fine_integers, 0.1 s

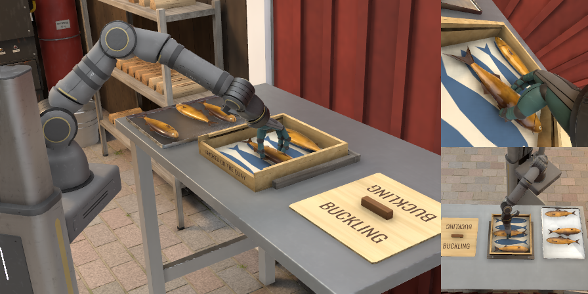R 279 -499 885, 0 0 -100, 76 -65 0, 46, tips 13 9 105, 18 68 105, 4 68 105. Base. Camera -1083 -807 1525, 87 29 -41, 29 -96 -5
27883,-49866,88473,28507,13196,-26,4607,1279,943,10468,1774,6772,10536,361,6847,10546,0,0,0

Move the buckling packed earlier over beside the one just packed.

27937,-49847,88982,28506,13196,-25,3002,1285,1926,10358,1790,6229,10430,361,6554,10442,-2,9,4
